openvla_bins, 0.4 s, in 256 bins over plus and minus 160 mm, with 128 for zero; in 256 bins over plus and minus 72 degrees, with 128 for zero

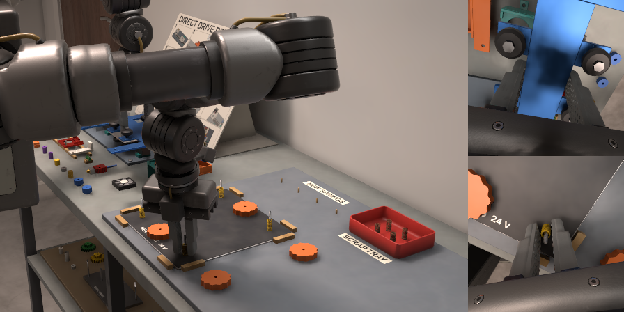R -82 149 1189, 5 87 48, 96 10 -28, 14. L -203 -54 1498, 1 94 35, -85 19 -49, 44. Camera 1456, -1 -93 -36

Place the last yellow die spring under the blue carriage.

128 126 127 128 128 128 60 128 128 128 128 128 128 78
